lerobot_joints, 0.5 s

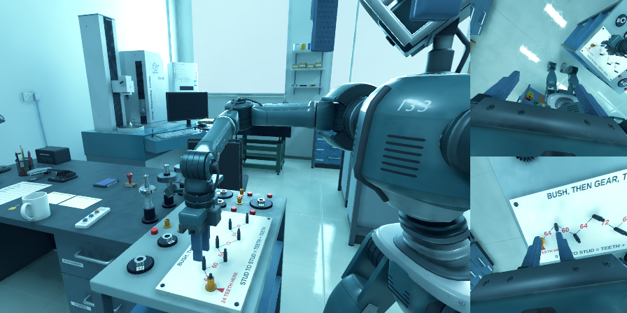R joints 91 28 -106 95 -91 75 -88, 465 -97 80, 0 0 -100, -43 -90 0, 30. L joints -11 141 46 96 144 -104 40, 341 239 492, 0 0 -100, 0 -100 0, 110. Torso joints 415. Base. Camera 462 427 445, -14 -96 -26, -99 14 0
{"right_j1.pos": 90.5, "right_j2.pos": 27.6, "right_j3.pos": -105.6, "right_j4.pos": 94.6, "right_j5.pos": -90.7, "right_j6.pos": 74.5, "right_j7.pos": -87.5, "right_grip.pos": 27, "left_j1.pos": -11.3, "left_j2.pos": 140.7, "left_j3.pos": 46.5, "left_j4.pos": 95.6, "left_j5.pos": 144.0, "left_j6.pos": -103.8, "left_j7.pos": 39.8, "left_grip.pos": 100, "t1.pos": 415.5, "forward.pos": 0.0, "left.pos": 0.0, "turn_left.pos": 0.0}

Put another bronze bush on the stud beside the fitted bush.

{"right_j1.pos": 90.9, "right_j2.pos": 39.1, "right_j3.pos": -106.5, "right_j4.pos": 86.5, "right_j5.pos": -88.1, "right_j6.pos": 74.1, "right_j7.pos": -107.5, "right_grip.pos": 27, "left_j1.pos": -11.4, "left_j2.pos": 140.6, "left_j3.pos": 46.4, "left_j4.pos": 95.8, "left_j5.pos": 143.9, "left_j6.pos": -103.6, "left_j7.pos": 39.8, "left_grip.pos": 100, "t1.pos": 416.8, "forward.pos": -0.2, "left.pos": -0.1, "turn_left.pos": 0.0}
